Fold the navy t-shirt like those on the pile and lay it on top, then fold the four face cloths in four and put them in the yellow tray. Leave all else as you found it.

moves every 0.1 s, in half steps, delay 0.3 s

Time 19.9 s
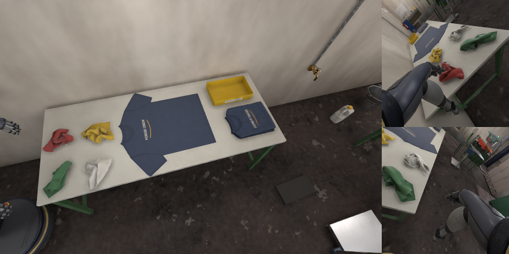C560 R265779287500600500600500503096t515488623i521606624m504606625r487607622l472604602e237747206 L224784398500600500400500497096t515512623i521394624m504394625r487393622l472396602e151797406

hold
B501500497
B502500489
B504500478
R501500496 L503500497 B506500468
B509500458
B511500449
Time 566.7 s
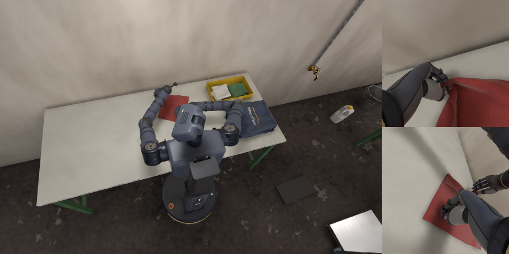C560 R490836470503599514403500524000t515544623i521551626m505550625r487547622l473549609e592779458 L451831515500600500569500428003t517458622i521440625m504440624r488444621l472442609e434789423

L476482506500496500500
L472484506500496500500
L469490503500494500500
L465494502500492500500
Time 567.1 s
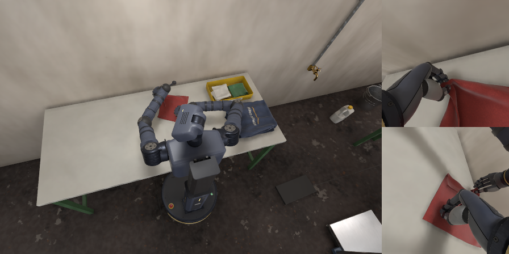C560 R490836470503599514403500524000t515544623i521551626m505550625r487547622l473549609e592779458 L448828516500600500571500430003t517458622i521440625m504440624r488444621l472442609e433787424

L464496499500492500500
R502504501 L465496497500494500500
L466500494500494500500
L467502492500492500500
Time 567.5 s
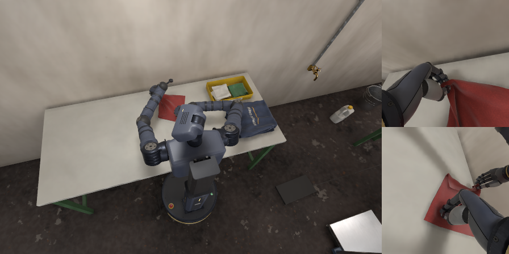C560 R490836470503599514403500524000t515544623i521551626m505550625r487547622l473549609e592779458 L442825516500600500574500433003t517458622i521440625m504440624r488444621l472442609e431785424

L472506489500492500500
R502506501 L475510486500494500500m501503499
L477514483500494500500
L479516483500494500500
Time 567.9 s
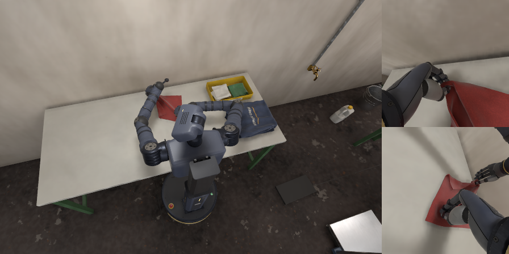C560 R490836470503599514403500524000t515544623i521551626m505550625r487547622l473549609e592779458 L434825515500600500578500437003t517458622i521440625m504440624r488444621l472442609e428785423

L484516485i499507498
L491510490500496500500
L496506494t500491497
hold
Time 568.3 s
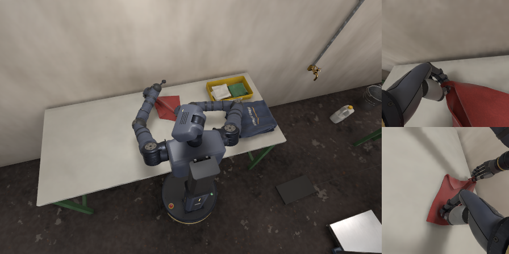C560 R490836470503599514403499524000t514544623i521551626m505550625r487547622l473549609e592779458 L429828512500600500580500441003t517458622i521440625m504440624r488444621l472442609e424788420

Li500508498
Lt501490496m500504499r500501500l500501500
hold
L499502502i499508497
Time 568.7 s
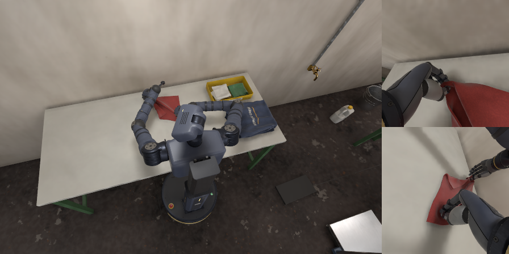C560 R490836470503599514403499524000t514544623i521551626m505550625r487547622l473549609e592779458 L428829510500600500581500442003t516459622i521441625m504440625r488444621l472442609e423789418

R502504501 L500510500m500504499r500501500
L501518498499502502500
L501520498
L500514500t500491497
L502506501503500503500t500493498i500506498m500503499
L502502501505502504500t500494498
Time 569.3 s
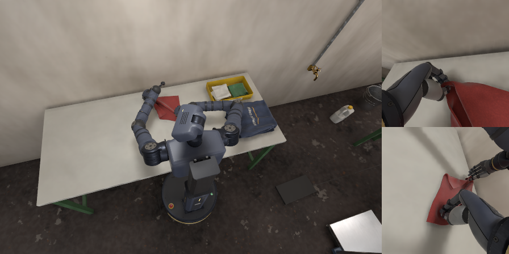C560 R490836470503599514403500524000t514544623i521551626m505550625r487547622l473549609e592779458 L428831510500600500581500441003t516459622i521441625m504440625r488445621l472443609e423790418

L499500502504502506500t500498499i500503499m500501499r500498500l500499500e493498497
L497500501502502505500t499505501i500499500m500498500r500494500l500494500
L497500503502502505500t499513501i500493500m500493500r500492500l501492500
L497500503505500504500t499510502i500495501m500496501r500492500l500493500
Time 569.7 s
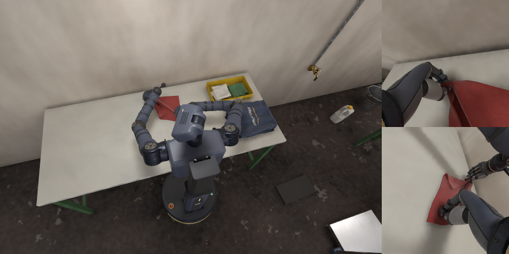C560 R490836470503599514403500524000t514544623i522551626m505550625r487547622l473549609e592779458 L428833510498600502581503441003t516459623i521441625m504441625r488445621l472443609e423791417

L497500503505500504500t500514501i500490500m500491500r500490500l500491500
L495500502504502506500t500505500i500496500m500497500r500494500l499495500
L494498504504502506500t500509500i500491500m500491500r500490500l500490500
L496498505502502505500t500502500i500498500m500498500r500497500l500496500
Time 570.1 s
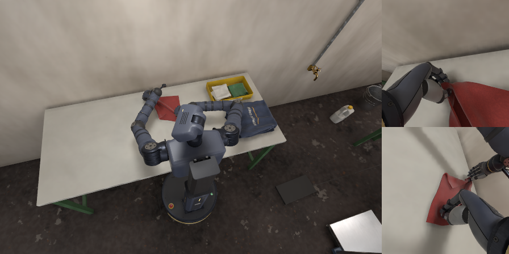C560 R490836470503599514403500524000t514544623i522551626m505550625r487547622l473549609e592779458 L427833510494600504580507440018t515469624i521436625m504436625r488438621l473435609e422791417

L495498507502502505500t500509500i500491500m500491500r500491500l500490500
L493496506504500506500t500503500i500498500m500497500r500497500l500497500
L492496505505500504500t500509500i500491500m500491500r500491500l500491500
L493496508505502504500
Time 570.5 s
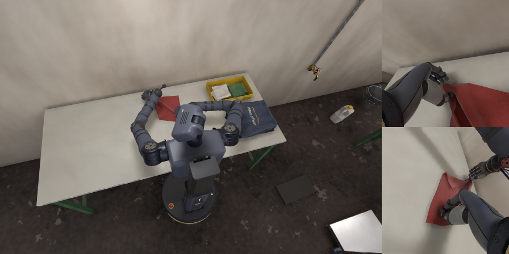C560 R490836470503599514403500524000t514544623i522551626m505550625r487547622l473549609e592779458 L426833511490599507579512439035t515478624i521428626m504428625r488428621l472426609e422791416

L496498505t500506500
Lr500498500
hold
hold
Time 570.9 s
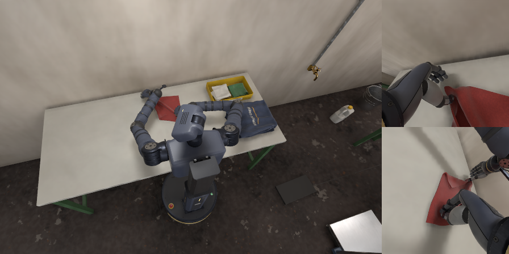C560 R490836470503599514403500524000t514544623i522551626m505550625r487547622l473549609e592779458 L424832513487599510578517439050t515486624i521421626m504420625r488420622l472417610e422791416

L502500501499502502500i500499500m500499500r500499500l500499500
L506500500501506503500t500502500i500498500m500498500r500498500l500498500
L513498501503512503500i500498500r500498500
L516498497505516504500t500503500i500497500m500497500r500497500l500497500
L520498497507518505500
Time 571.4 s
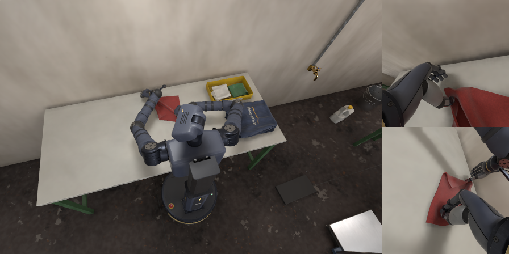C560 R490836470503599514403500524000t514544623i522551626m505550625r487547622l473549609e592779458 L424832513486598511577518439055t515488624i521419625m504418625r488418622l472416609e422791416

L522500498506518507500t500503500i500497500m500497500r500497500
R502506501 L521500495506518507500l500499500
L522502493507520505500
L524502494505520504500
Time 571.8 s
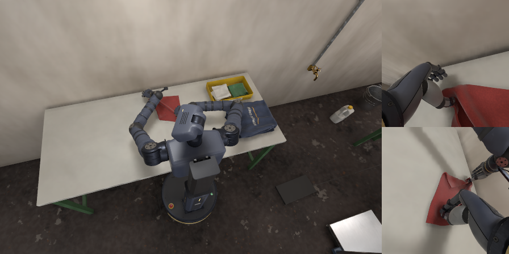C560 R490836470503599514403500524000t514544623i521551626m505550625r487547622l473549609e592779458 L428831513484597516569522431060t515491624i521416625m504416625r488415622l472412609e419793414

L526502495505520504500
L529504492506520502500
L526506488504520501500e480502484
L522506487503522503500
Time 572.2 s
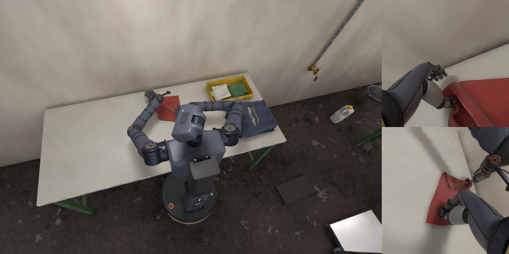C560 R490836470503599514403499524000t514544623i521551626m505550625r487547622l473549609e592779458 L433831512483596523557529423064t515493624i521414625m504414625r488413622l472411609e416795410

L517504483506520502500
L512504479504518501500
L507504477500516500500
L504504474500514500500t501502500
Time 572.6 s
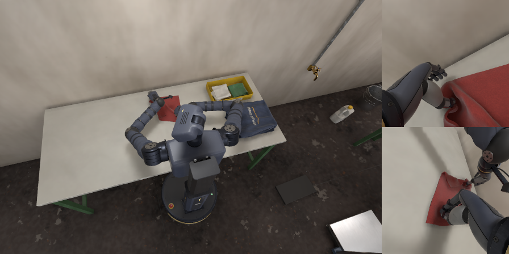C560 R490836470503599514403499524000t514544623i521551626m505550625r487547622l473549609e592779458 L438832510484595529544533416064t515492624i521414625m504414625r488413622l472411609e412795407

L504504472500512500500
L504504472500512500500t501503500
L504504474500510500500
L499504474500506500500t500504500
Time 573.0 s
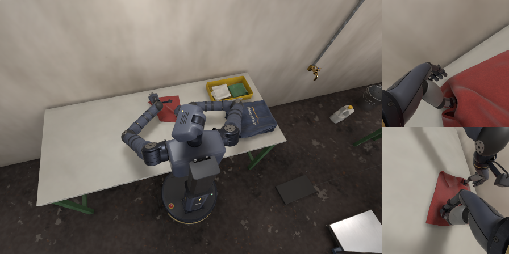C560 R490836470503599514403499524000t514544623i521551626m505550625r487547622l473549609e592779458 L441832505488594532533534412063t515491624i521414625m504414625r488413622l472411609e407796401

L498504471498504499500
L498504471498504499500t499504500
L495504473t499504500e482494480
R502504501 L494502476500502500500t499504500
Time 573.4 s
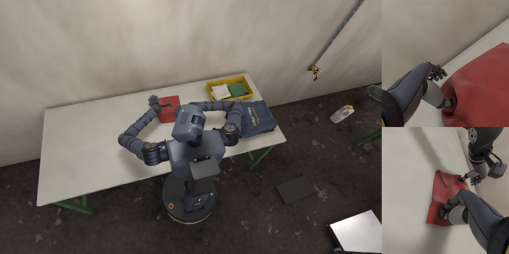C560 R490836470503599514403499524000t514544623i521551626m505550625r487547622l473549609e592779458 L441832499490594533526535410063t516492624i521414625m504414625r488413622l472411609e403796396

L493504480t499504500
L494504483
L494504487500500500500
hold
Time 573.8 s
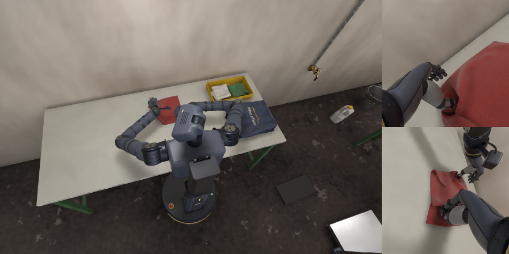C560 R490836470503599514403499524000t514544623i522551626m505550625r487547622l473549609e592779458 L441832493491594533524534409064t515493625i521414625m504414625r488413622l472411609e399795391

L498504499
hold
Lt499503499
hold
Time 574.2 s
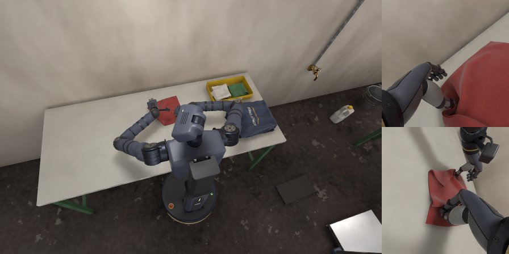C560 R490836470503599514403500524000t514544623i522551626m505550625r487547622l473549609e592779458 L440832490491594533524534409065t515493624i521414625m504414625r488413622l472411609e398795389

L497502501500500500500
R502506501499500502500 L499492504498502499500
R502506501500500504500 L497480507498504499500t500501500
R503504499502500507500 L497466507498504499500
R503504499503500510500 L500460506496506500500t501496501i500502500m500502500r500502500l500502500
R503506499504500512500 L507464498492514499500t501493501r500506500l500506500
R503506499504500512500 L514472486488522498500t500495500i500503500m500503500r500503500l500501500
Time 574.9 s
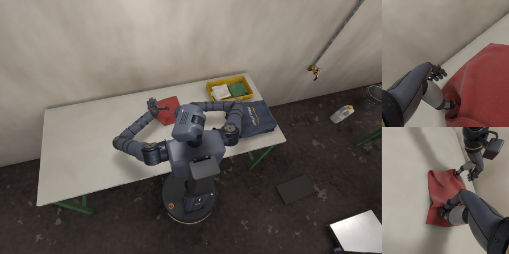C560 R490836470500599514403497524000t514544623i521551626m505550625r487547622l473549609e593780457 L440829491492594532522533408067t514495624i521414625m504414625r488413622l472411609e397794390

R503504499502500511500 L524478471485528499500t500497500m500501500r500505500l500504500
R502504501502500511500 L535484460485528499500t500492500i500505500m500503500r500504500l500504500
R502506501502500511500 L540488455485528499500t500499500i500501500m501500500r500503500l500504500e484474496
R502504501503500510500 L541492454485528499500t500494500i500503500m500502500r500502500l500502499e484474496
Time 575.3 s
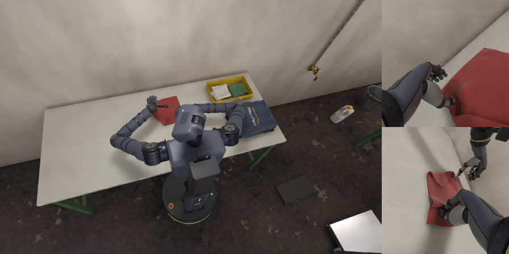C560 R490836469492598517404488524000t514544623i521551626m505550625r487547622l473549609e597782455 L442822488497597526510526404058t515490624i521416625m504416625r488417622l472414610e394789391

R502504501503500510500 L538498457485528501500t500499500i500503500m500503500
R502506501502500511500 L533504459486526503500t500497500i500502500m500501500r500503500l500502500
R503506499502500511500 L533508459486526503500t500492499i500505500m500503500
R503504499502500511500 L533512459487526501500t500497500m500505500r500503500l500503500
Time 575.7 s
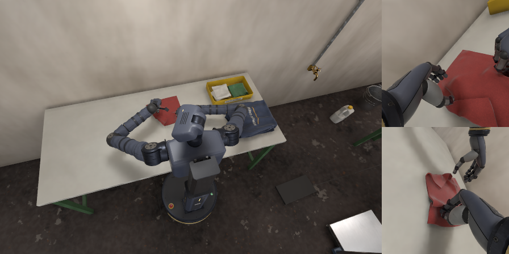C560 R490836469484597518405480523000t514544623i521551626m505550625r487547622l473549609e600784452 L451820478501599516489516402052t515485624i521419625m504418625r488421622l472420609e391783390

R502506501503500510500 L531514463489524502500
R502506501503500510500 L525516467490520503500i500501500m500502500r500502500
R500506500502500507500 L520516476493516502500t500495500i500503500
R500504500500500504500 L515512482494512500500t500499500i500501500m500502500
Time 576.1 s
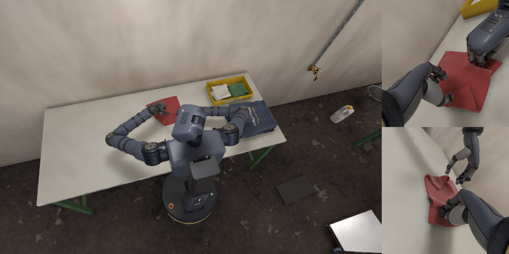C560 R490836469476595520407471523000t514545623i522551626m505550625r487547622l473549609e603786449 L458822469501600506470506405042t515480624i521424626m504422625r488424622l472422609e390781389

L508506490496506500500t500501500
hold
hold
hold
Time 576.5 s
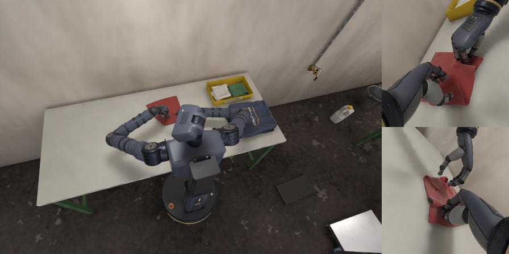C560 R490836469471593521408467523000t514545623i522551626m505550625r487547622l473549609e605788447 L462825463500600500459500409038t515478624i521426626m504424625r488425622l472423609e390781390

L502506501t500499500m500501500l500501500
L504510500i500501500m500501500r500502500l500502500
L507516498t500495499i500503499
L510520497t500498500i500502500m500502500r500502500l500502500
L507524498t500495500i500503500
